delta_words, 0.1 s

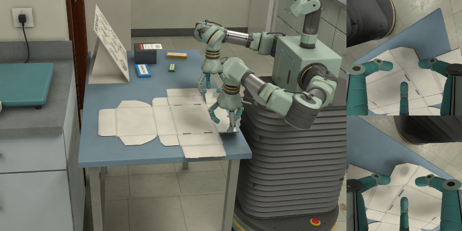R 185 814 1692, 1 100 -10, 13 -10 -99, 55, tips 0 -40 137, 29 17 135, -29 17 135. L 223 816 1407, -2 100 10, 14 10 -99, 57, tips 0 41 138, 30 -17 135, -30 -17 135. Base. Camera 867, 1 49 87, 100 -3 0

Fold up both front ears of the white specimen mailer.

R right 4 up 14 near 21 tipnear 4 ccw 1 tipright 1 close 9t500513496i500500499m500500499 L left 3 up 14 away 22 tipaway 4 close 10t500484494i499500500m501500500
